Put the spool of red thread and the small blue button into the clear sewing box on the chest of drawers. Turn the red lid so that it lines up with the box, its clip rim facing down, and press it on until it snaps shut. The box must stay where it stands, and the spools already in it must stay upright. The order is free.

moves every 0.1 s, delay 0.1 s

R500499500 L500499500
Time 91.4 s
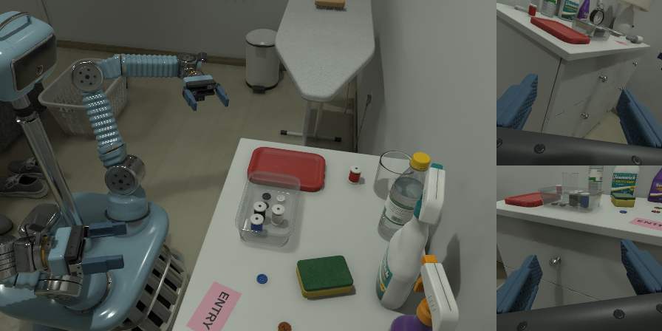C542 R439665373598507520521479405094e308685379 L475666502542507410411486457094e376656528

R500497500 L500497500
R500491500e500492500 L500491500e500492500
R500482500e500483500 L500482500e500483500
R500473500e500475500 L500473499e500476500
R500469500e501473502 L500469499e500475500
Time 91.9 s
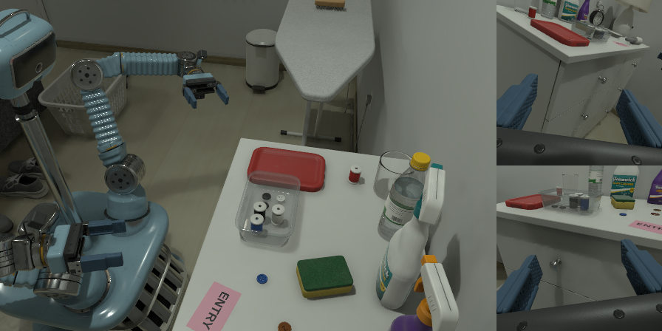C542 R440661373598507520521479405094e308679379 L475661502542507410411487457094e376651528

R500470500e501474502 L500470500e500476500
R500474499e500476501 L500474500e500476500
R500477500e500477499 L500476500e500476500
R500476500e500477499 L500475500e500476500
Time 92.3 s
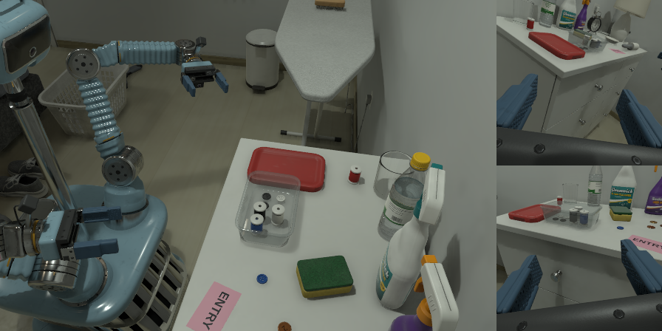C542 R440651373598507520521479405094e309670380 L475651502542507410411487457094e376642528

R500476500e500477500 L500476500e500476500
R500477500e499477500 L500478500e500477500
R500482500e498480498 L500483500e500477500
Re498488498 L500490500e500485500
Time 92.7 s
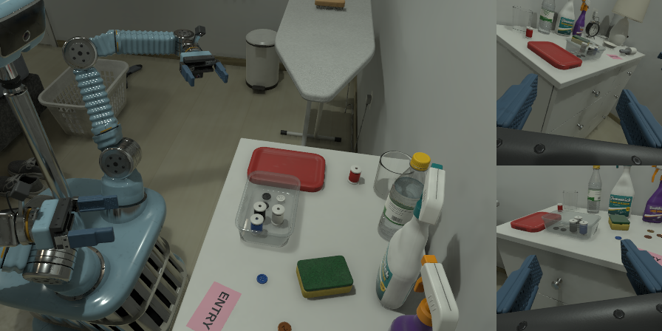C542 R440642373598507520521479405094e308661379 L476643502542507410411487457094e376633528

hold
hold
hold
hold
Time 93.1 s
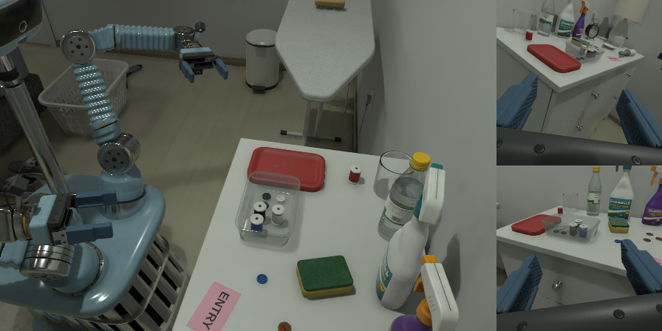C542 R440641373598507520521479405094e308660379 L476642502542507410411486457094e376632528

hold
R500497499
R503492497499501498500
R509482494497503496500
R516470491494506492500e512484500
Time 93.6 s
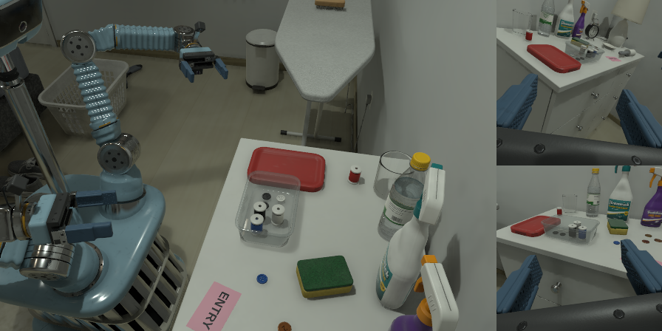C542 R441639372598505518519477405094e309659378 L475641502542507410411487457094e376632528

R523457488491510489500e518476502
R528446485489513487500e524471502
R534437482488515485500e531468499
R538432480487518485500
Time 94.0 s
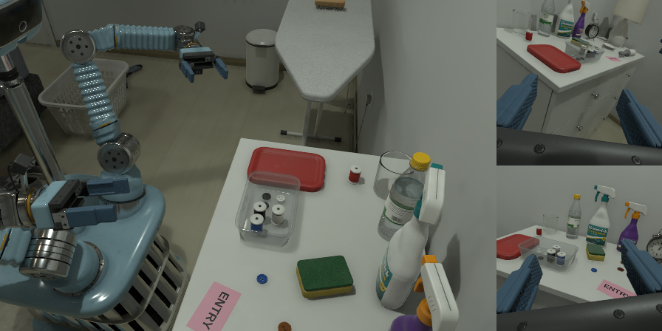C542 R451620367600492504501463407094e318649379 L476642502543507410411487457094e376632528

R542431478487522485500
R545432477488525487500e552464493
R548440475491527489500e559466490
R549454472495528495500e564469488
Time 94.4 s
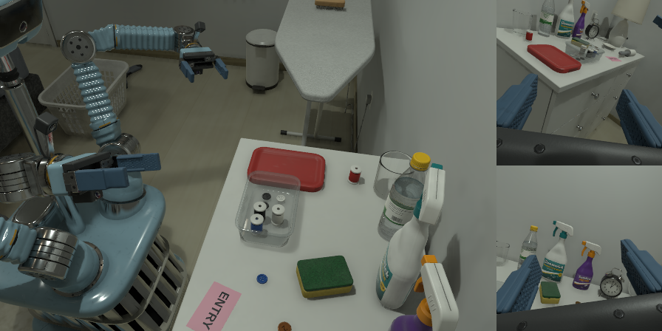C542 R465599359595476482473452417094e331638379 L476641502543507410411486457094e376632528

R549471471502528500500e568475487
R549491470509527506500
R550514471517524512500
R548536474524520517500 L499498500
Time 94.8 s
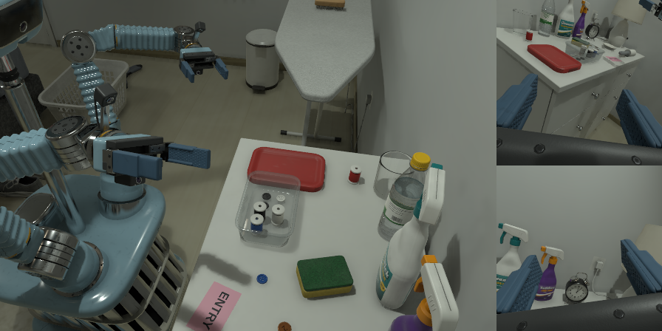C542 R484590348584480450447454429094e355628375 L476642502543507410411486457094e376632528

R545556481530515522500
R540570491534509526500
R534578502536503529500e563510485
R525577512536498529500e557514483
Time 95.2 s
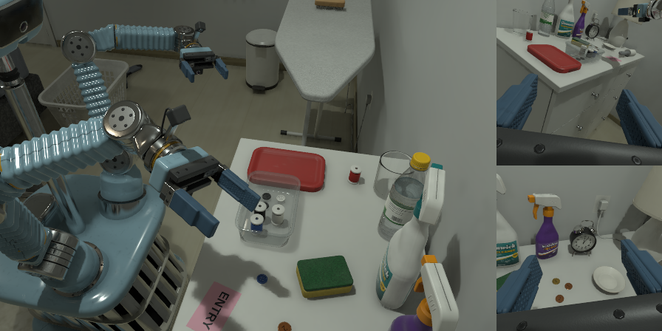C542 R502615343572534439447469421094e388628369 L476642502543507410411486457094e376632528

R516571517533495527500e549517481
R510559522530492524500e542517485
R505548523526491521500e535517487
R502536520522491517500
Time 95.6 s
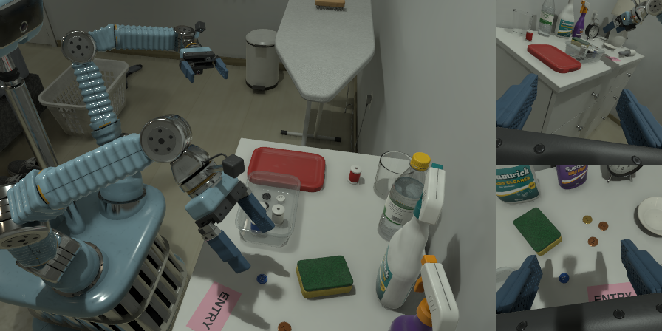C542 R507639350558574467461489408094e404634362 L476641502542507410411486457094e376632528

R499524516516492512500
R499513510510495507500
R498505505
R499501501501499501500
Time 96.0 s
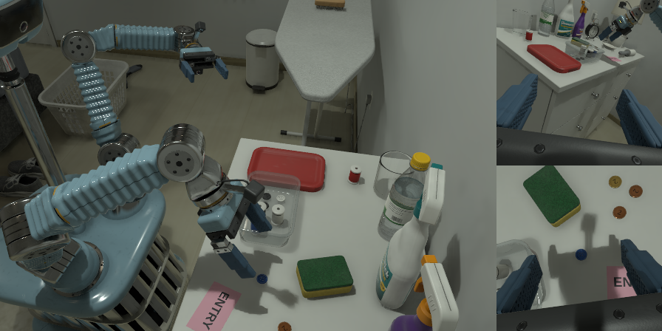C542 R507646354551584483469500405094e408637360 L476641502542507410411486457094e376632528

hold
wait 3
R499498500
R498497500
hold
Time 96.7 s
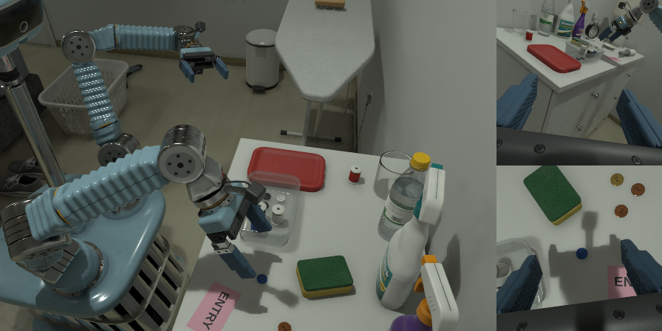C542 R507647355551585484470500405094e409637360 L476641502542507410411486457094e376632528

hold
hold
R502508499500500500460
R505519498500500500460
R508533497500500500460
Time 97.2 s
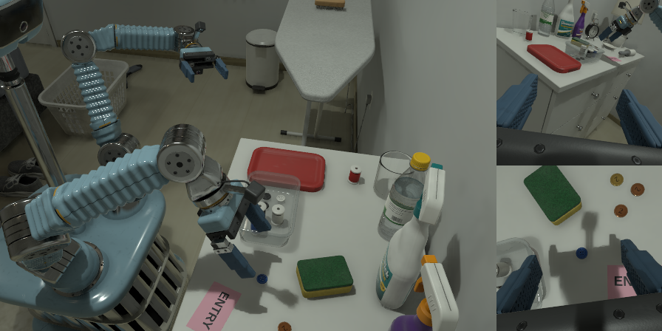C542 R508648354550585484470500405084e408637359 L476641502542507410411486457094e376632528

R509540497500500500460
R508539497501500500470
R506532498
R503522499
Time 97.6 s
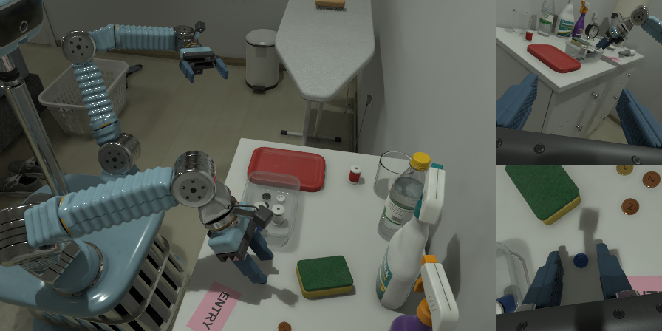C542 R511663353550585484470500405033e406638356 L476641502542507410411486457094e376632528

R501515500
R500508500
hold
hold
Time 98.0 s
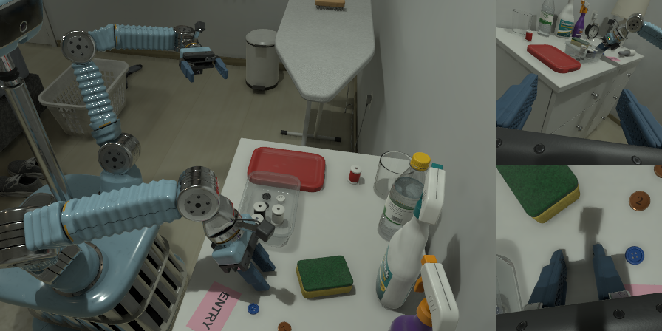C542 R512667353551584484470500405033e405638356 L475641503542507410411486457094e376632528

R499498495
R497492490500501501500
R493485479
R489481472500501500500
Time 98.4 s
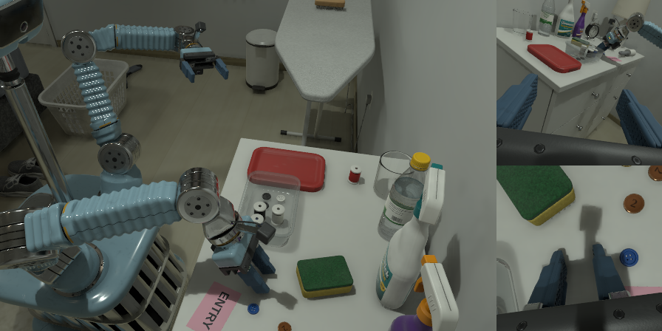C542 R511665350550585483469500405033e405638356 L476642502542507410411486457094e376632528

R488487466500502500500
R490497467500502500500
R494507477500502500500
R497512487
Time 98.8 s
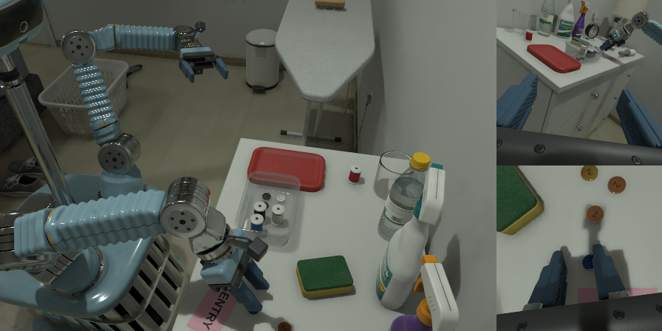C542 R508663339550585483467500406033e403638354 L476641502542507410411486457094e376632528

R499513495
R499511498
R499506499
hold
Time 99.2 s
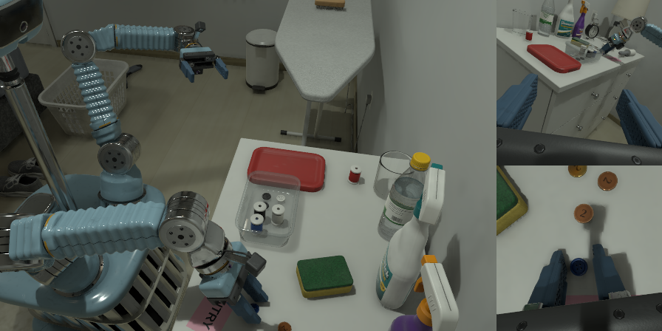C542 R508667337550584482466500406033e401638353 L476641502542507410411486457094e376632528

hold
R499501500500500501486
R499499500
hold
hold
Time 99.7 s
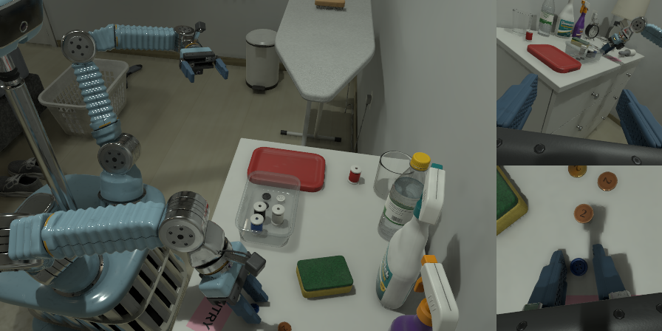C542 R508667337550585482466500406033e401638353 L476642502542507410411486457094e376632528

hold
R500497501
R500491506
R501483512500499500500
